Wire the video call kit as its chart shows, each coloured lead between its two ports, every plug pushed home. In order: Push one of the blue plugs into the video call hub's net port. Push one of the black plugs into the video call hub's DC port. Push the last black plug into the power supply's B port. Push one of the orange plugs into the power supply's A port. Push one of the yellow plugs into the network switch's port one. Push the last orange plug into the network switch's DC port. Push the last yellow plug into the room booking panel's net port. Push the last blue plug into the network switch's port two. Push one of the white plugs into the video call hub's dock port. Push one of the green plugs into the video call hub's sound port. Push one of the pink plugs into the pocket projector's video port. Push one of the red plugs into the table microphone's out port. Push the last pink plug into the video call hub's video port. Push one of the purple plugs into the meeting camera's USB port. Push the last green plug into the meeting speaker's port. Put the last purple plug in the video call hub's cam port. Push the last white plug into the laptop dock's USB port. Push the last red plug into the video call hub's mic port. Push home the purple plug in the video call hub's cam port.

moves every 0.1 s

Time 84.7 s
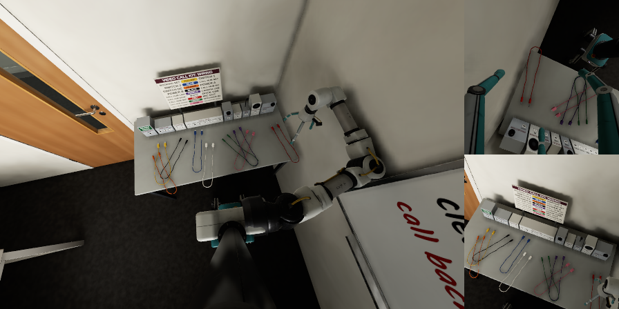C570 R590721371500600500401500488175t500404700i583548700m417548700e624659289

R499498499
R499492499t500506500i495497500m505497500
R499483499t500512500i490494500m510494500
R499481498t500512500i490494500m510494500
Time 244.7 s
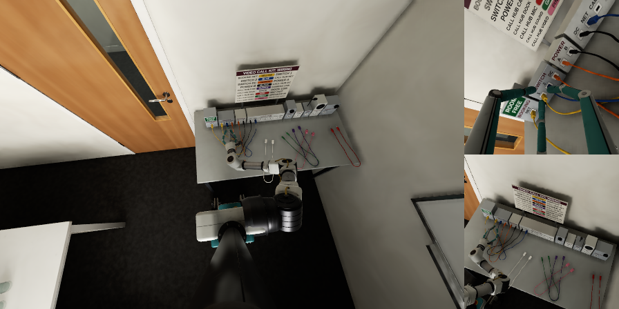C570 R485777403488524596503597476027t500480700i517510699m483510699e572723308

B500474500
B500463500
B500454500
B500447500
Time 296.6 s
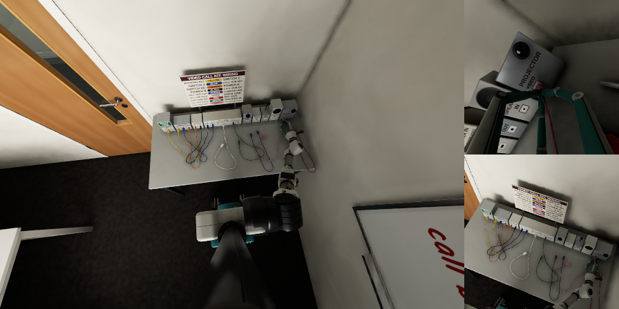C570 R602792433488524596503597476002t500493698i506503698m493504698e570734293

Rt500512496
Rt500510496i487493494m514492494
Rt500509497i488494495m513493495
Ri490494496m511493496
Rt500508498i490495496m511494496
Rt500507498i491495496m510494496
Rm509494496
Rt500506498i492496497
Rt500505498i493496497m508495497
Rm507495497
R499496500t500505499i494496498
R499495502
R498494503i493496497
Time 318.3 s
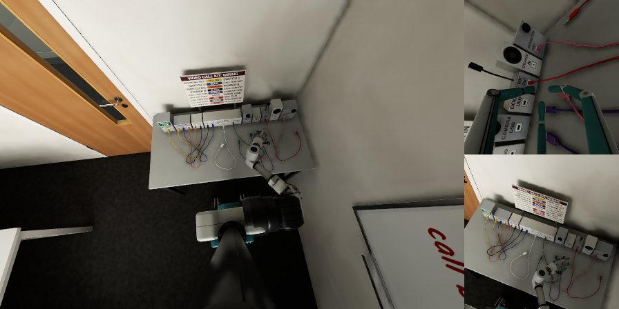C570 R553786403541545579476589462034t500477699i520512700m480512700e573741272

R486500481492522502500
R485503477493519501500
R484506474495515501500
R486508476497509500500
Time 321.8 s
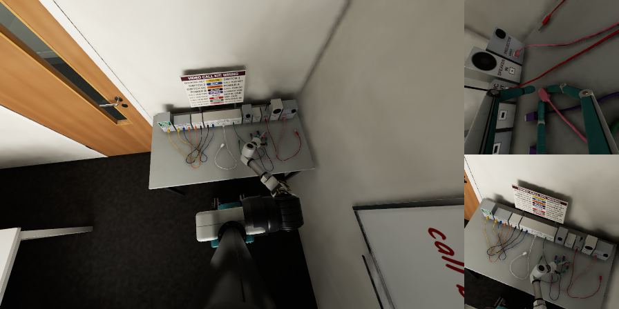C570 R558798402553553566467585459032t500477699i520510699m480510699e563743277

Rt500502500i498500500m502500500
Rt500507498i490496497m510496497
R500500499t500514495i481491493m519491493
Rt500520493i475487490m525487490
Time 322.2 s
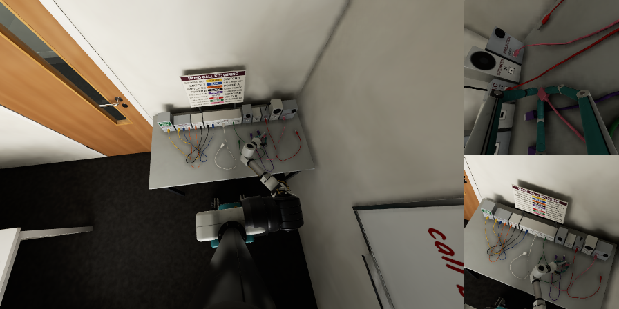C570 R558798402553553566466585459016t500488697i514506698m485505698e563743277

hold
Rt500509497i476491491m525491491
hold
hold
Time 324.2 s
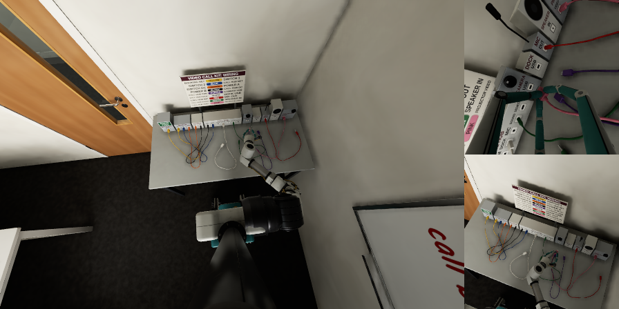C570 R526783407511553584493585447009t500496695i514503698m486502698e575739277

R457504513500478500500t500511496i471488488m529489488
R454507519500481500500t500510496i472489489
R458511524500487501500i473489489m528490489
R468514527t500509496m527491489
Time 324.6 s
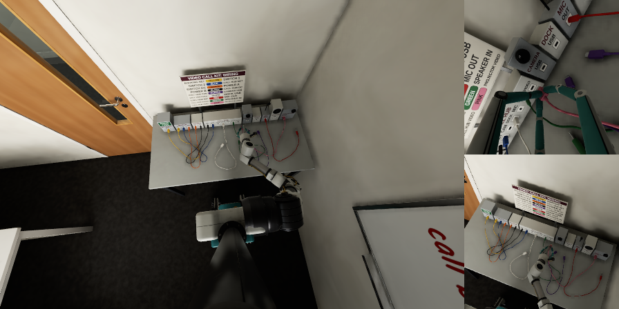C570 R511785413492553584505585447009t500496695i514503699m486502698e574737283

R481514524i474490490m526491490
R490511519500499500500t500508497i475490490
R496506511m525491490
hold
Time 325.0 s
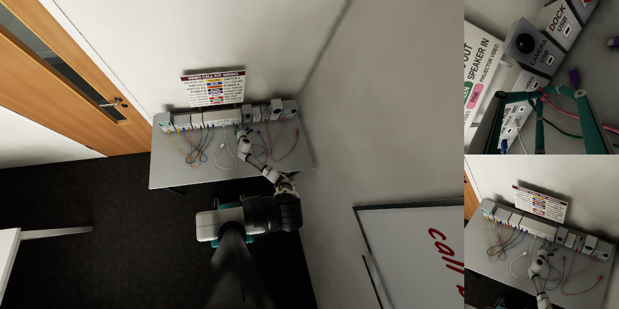C570 R506790420490553584506585447009t500495695i514503699m486502698e567737289

Ri475491490
hold
hold
hold
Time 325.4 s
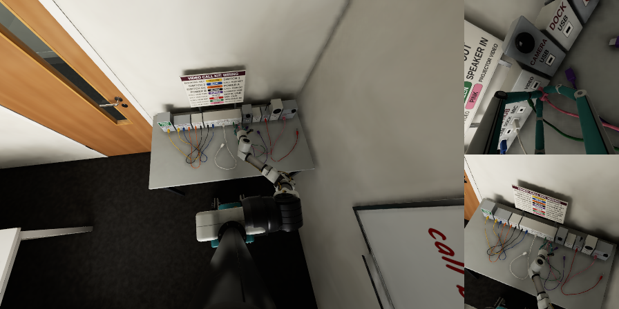C570 R506790421490553584506585447009t500495695i514503699m486502698e567737289

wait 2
R498499502499500499500
R498500505498499498500t500508497m524492491
R497499507498499498500
R498499508498500498500
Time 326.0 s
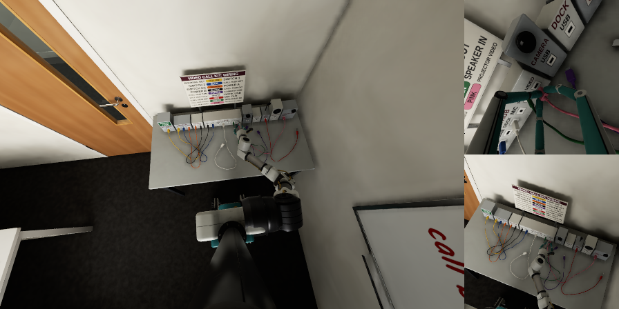C570 R506790422490555583508584446009t500495695i514503699m486503698e567736291

R498499507499500499500i476491490
R498498507i475491490m525491490
R498499507
R498499507
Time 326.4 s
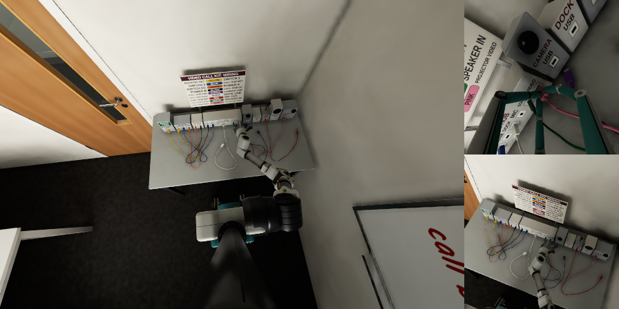C570 R506790425491556583508583445009t500495695i514503699m486503698e565735293

hold
Ri475490490
hold
hold
R499498504
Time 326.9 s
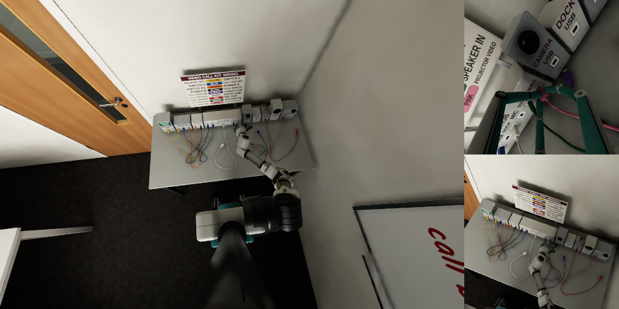C570 R505791426491556582509583445009t500496695i514504699m486503698e565735294

R498498506
hold
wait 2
R499498502
R499498501t500500501i483494494m517495494
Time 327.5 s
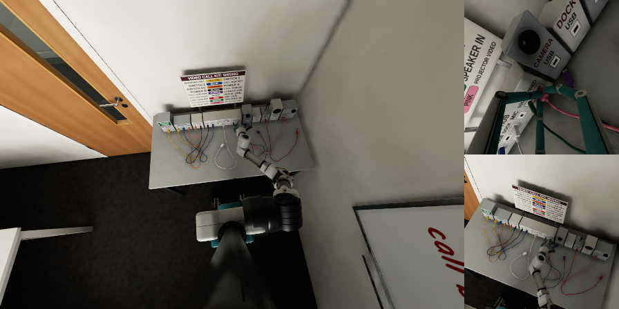C569 R505791426491556582509583445009t500497695i514504699m486503698e564735295

R500498500t500489503i496502499m504502499
Rt500483505i504506501m496507501
R499498501t500482504i505507501m495508501
R499499500501500500500t500491502i505506500m495507501
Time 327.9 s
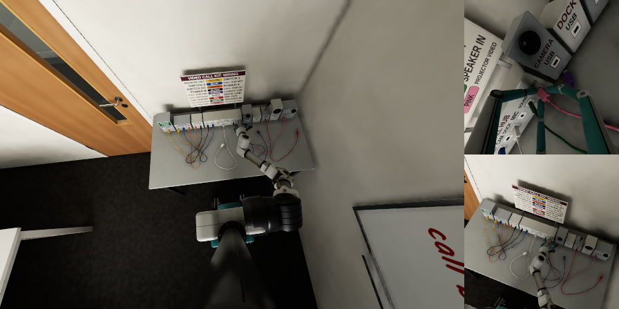C570 R505790426491556583508583445026t500480700i517509700m483508699e564735294

R500501495507500501500i503503500m496505501e494509485
R501503491513501502500i500501500m496504501
R502506487517501503500i499499500
R501507485519500503500e490517470
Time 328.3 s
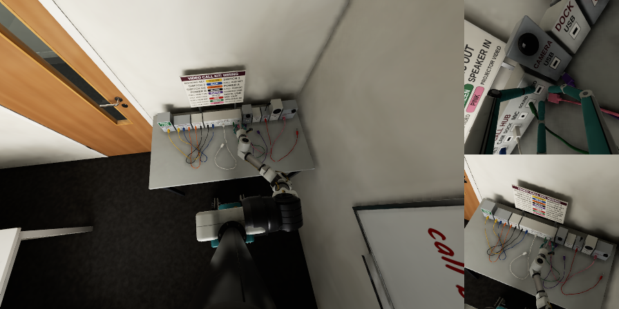C570 R506791425491546588506589454032t500478700i519512700m480511700e562739288

R501509485520500503500e498510480
R499510485519499503500m499502500e503503492
R498508488514498503500e505499499
Rm500502500e505498501
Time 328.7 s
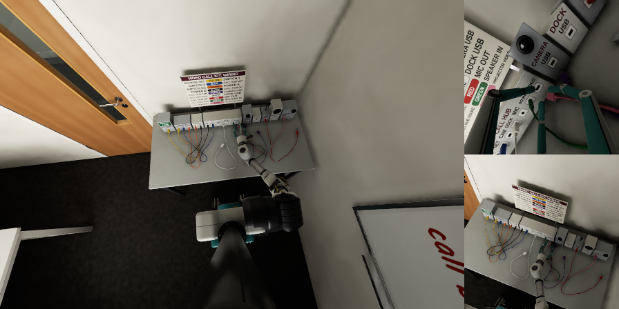C570 R506792422490527596503596474032t500478700i519511700m480512700e561741283

hold
Rm500501500
hold
hold
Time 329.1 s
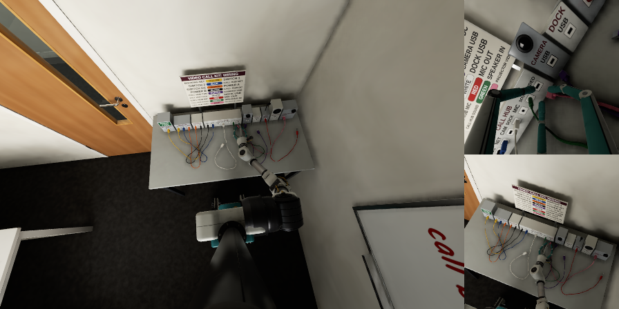C570 R506793421488524596502597476032t500478700i519511700m481512700e561741283

Rt500506500i496497500m504498500
Rt500512500i491495500m509494500
Rt500513500i490494500m510494500
Rt500506500i495498500m504497500
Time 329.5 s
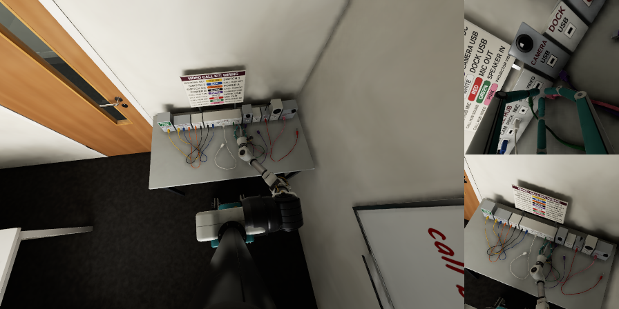C570 R506793421488524596503597476010t500490700i510506700m489506700e562741283

Rt500503500i496498500m504497500
Rt500505498i495497498m506497498
Rt500501500i499499500m502499500
Ri499500500m501500500
hold
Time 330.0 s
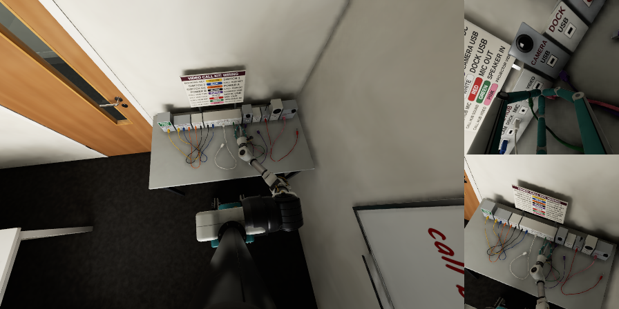C570 R506793421488524596503597476004t500491700i507505699m493504699e562741283

Rt500499500
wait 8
R499498500
R499496502
R499495503
R499496504
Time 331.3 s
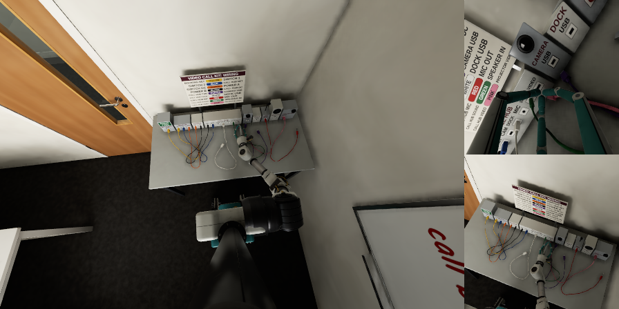C570 R506792422488524596503597476004t500491700i507505699m493504699e561741284

R499497504
R499497505
R498497505
R498497505
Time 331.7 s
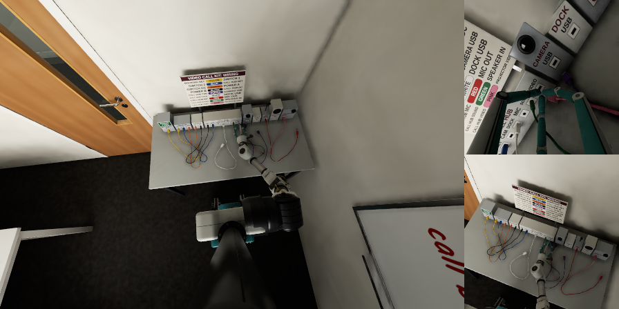C570 R506792424488524596503597476004t500491700i507505699m493504699e561741285

R498497504
hold
hold
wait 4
Rt500494500i505502500m495503500
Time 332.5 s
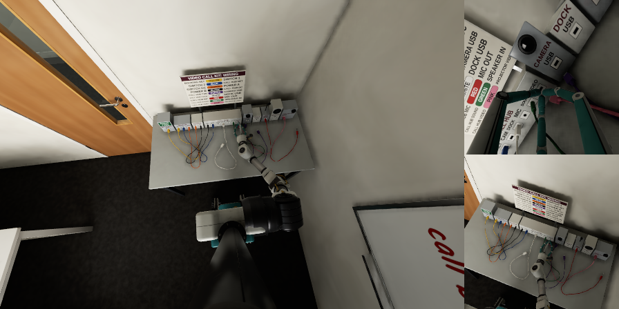C570 R505791425488524596503597476004t500491700i507505699m493504699e560740286

Rt500489500i510505500m490505500
Rt500487500i512506500m488507500
Rm489506500
Rm492505500
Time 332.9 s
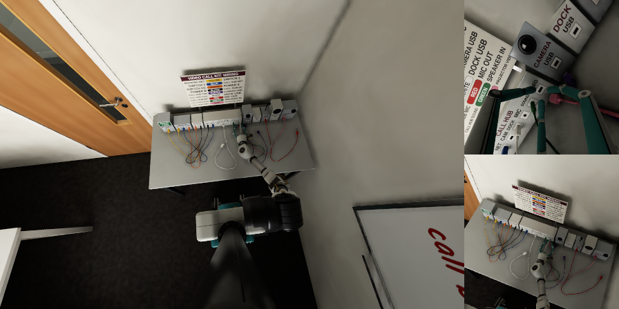C570 R506791425488524596502597476030t500478700i518510699m482510699e560740286

R499499499m494504500
R499499498
R499499497m497502501
R500497494
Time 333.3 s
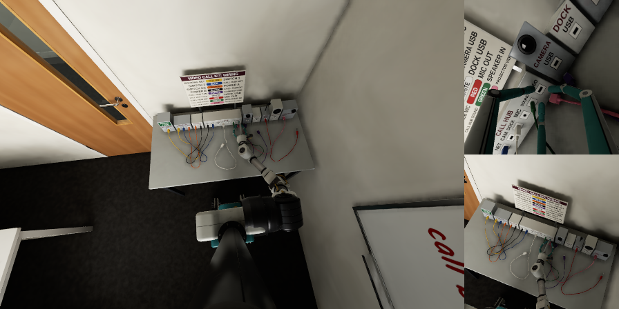C570 R506791425488524596502597476035t500477700i520511699m478513699e560740286

R500495492m499501501
R500491489
R500484486m501500500
R501484486m501499500
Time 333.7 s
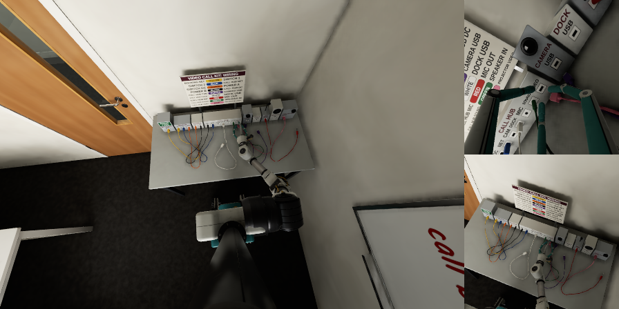C570 R506789422488524596503597476035t500477700i520511699m478513700e562741282

R500488490
Rm501498500
Rm502499500
hold
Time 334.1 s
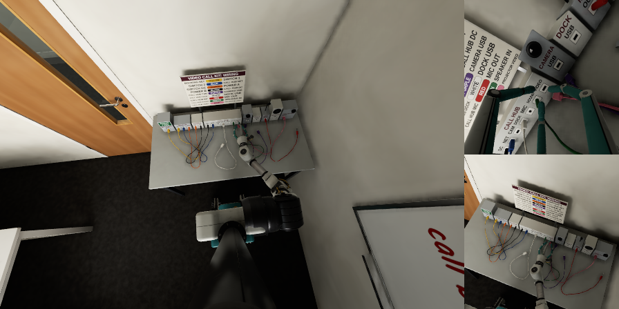C570 R506787420488524596503597476034t500477700i520511699m479512700e563742279

hold
hold
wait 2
R507496495497496498500
R513495490495492497500
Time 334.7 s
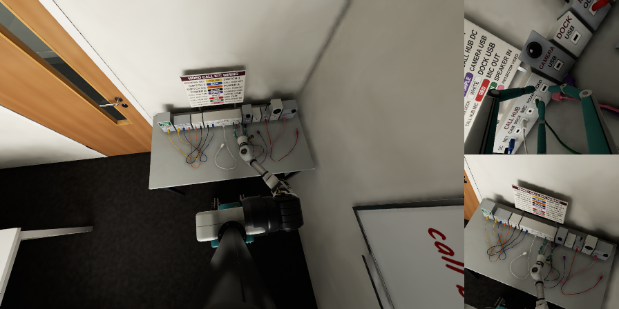C570 R507786419486526596504597474033t500477700i520511699m480512700e564742279

R517494488492487496500
R516494488491483496500
R513493491490482496500
R512493492490481496500
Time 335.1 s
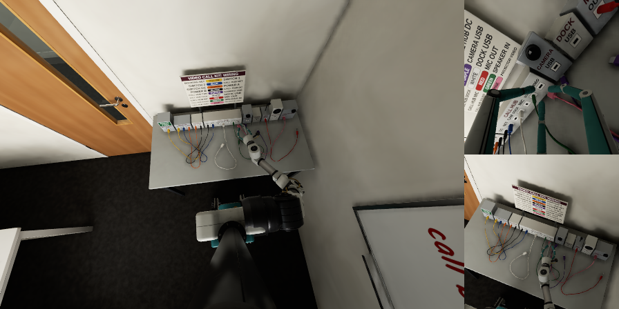C570 R511785415471536589514593466033t500477700i520511699m480512700e579736279

R512494492489481496500
R514495491489481496500
R516495490489482496500
R518496489490483496500
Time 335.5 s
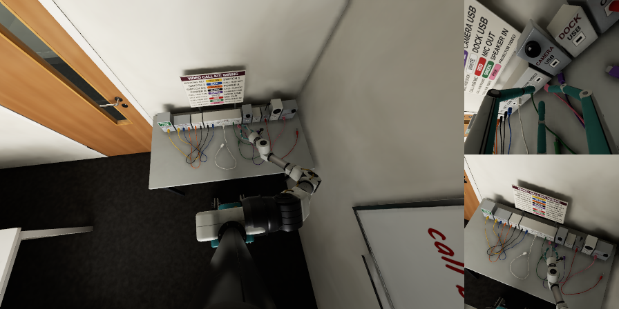C570 R514785412455548576526588460033t500477700i520511699m480512700e596720288

R518496488492488496500
R515497488495493498500
R509498491
hold
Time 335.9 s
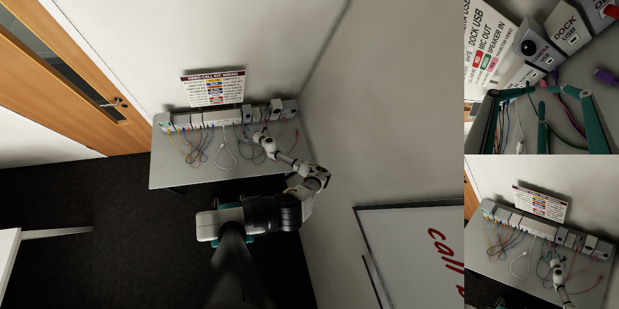C570 R518785408450553569531585457033t500477700i520511699m480512700e603709292

R501498498
R499498499
hold
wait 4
R490500511
